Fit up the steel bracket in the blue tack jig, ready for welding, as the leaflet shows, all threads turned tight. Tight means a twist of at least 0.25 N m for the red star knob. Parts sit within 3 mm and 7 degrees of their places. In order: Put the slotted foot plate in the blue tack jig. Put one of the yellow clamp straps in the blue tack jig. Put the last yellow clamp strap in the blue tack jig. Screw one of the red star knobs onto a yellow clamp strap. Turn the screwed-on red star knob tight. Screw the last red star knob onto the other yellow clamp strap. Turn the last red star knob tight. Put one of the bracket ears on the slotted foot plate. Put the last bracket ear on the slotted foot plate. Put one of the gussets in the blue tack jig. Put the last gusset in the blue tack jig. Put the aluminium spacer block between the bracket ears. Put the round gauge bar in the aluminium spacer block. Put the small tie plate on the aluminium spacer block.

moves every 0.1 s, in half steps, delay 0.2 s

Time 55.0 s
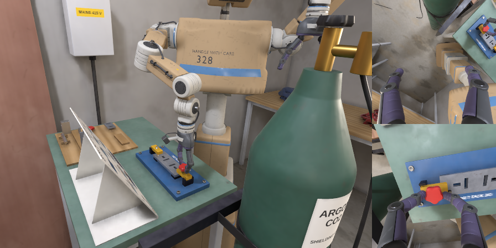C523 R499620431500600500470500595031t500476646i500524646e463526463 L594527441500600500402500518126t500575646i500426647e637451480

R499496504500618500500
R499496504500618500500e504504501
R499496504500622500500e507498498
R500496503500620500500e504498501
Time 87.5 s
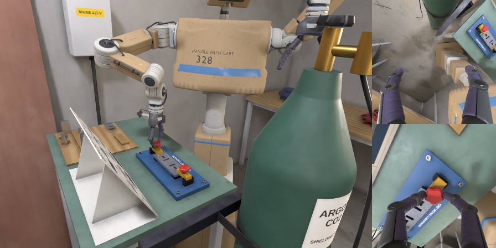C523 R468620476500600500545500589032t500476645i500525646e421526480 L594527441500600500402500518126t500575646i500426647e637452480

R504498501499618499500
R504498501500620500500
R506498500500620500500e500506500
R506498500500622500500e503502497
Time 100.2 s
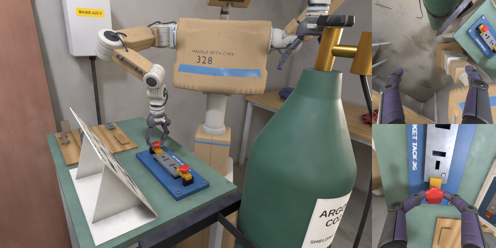C523 R469620475500600500417500444032t500476646i500525646e425519475 L594527441500600500402500518126t500575646i500426647e637452480

R499498504500620500500
R499496504500618500500
R499496504500618500500e495506506
R499498504500620500500
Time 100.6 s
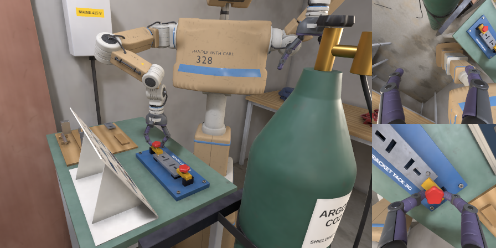C523 R468620475500600500404500529032t500476646i500525646e423522477 L594527441500600500402500518126t500575646i500426647e637452480

R500496506500620500500
R500496506500620500500
R500498506500618500500e500506503
R502496504500618500500
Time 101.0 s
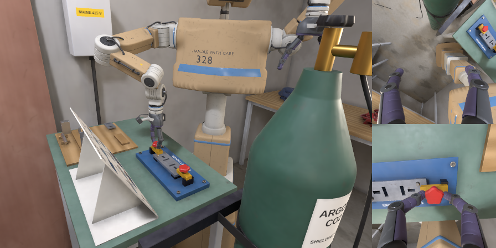C523 R468620475500600500462500593032t500476646i500525646e422524479 L594527441500600500402500518126t500575646i500426647e637452480

R502496504500620500500
R502496504500618500500
R503496503500618500500
R503496503500620500500e503504500
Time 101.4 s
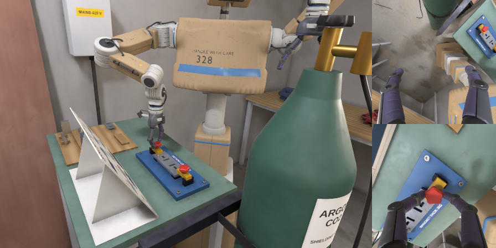C523 R468620476500600500547500588032t500476646i500525646e421526480 L594527441500600500402500518126t500575646i500426647e637452480

R503496503500618500500
R503496503500616500500e501500499
R503496503500620500500e503492494
R501496501500620500500
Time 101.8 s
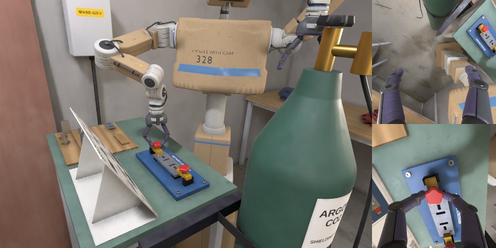C523 R468620476500600500598500520032t500476646i500525646e421528481 L594527441500600500402500518126t500575646i500426647e637452479

R501496501500620500500e500502500
R501496501500620500500
R501496501500618500500
R500496500500610500500t500514496i500479493
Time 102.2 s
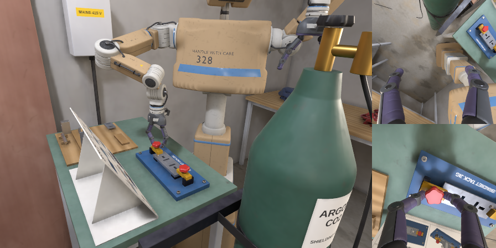C523 R469620476500600500576500435032t500476646i500525646e421527480 L594527441500600500402500518126t500575646i500426647e637452480

R499496501500572500500t500505499i500493498
R500496503500528500500t500499500i500501500
Rt500497500i500503500
R500498503500488500500t500495500i500504500e501492496
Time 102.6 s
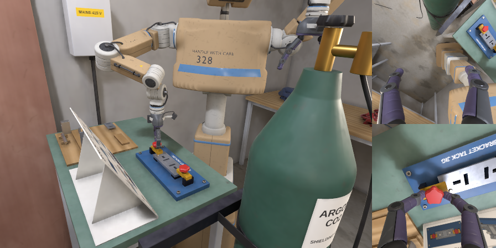C523 R469620476500600500522500402034t500475646i500526646e421529481 L594527441500600500402500518126t500575646i500426647e637452480

R499498501500446500500t500494500i500505500
R500498503500404500500
R499498504500384500500i500502500
R500498503499384499500e501486496
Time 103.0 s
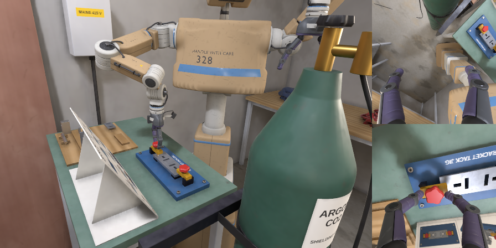C523 R469620476500600500547500411045t500469646i500531647e421528480 L594527441500600500402500518126t500575646i500426647e637452480

R499496501499382499500
R499496501500382500500
R497498503499380501500
R499498501499380501500
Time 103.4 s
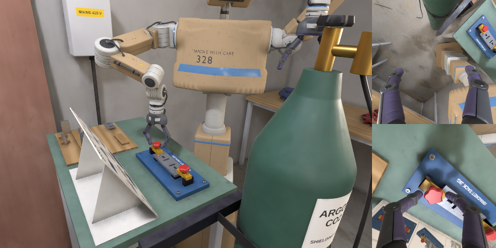C523 R469620476501600500598499478047t500468646i500532647e421526480 L594527441500600500402500518126t500575646i500426647e637452479

R499498501500380500500
R500498500500380500500e504486493
R499498501500382500500
R500496500500380500500
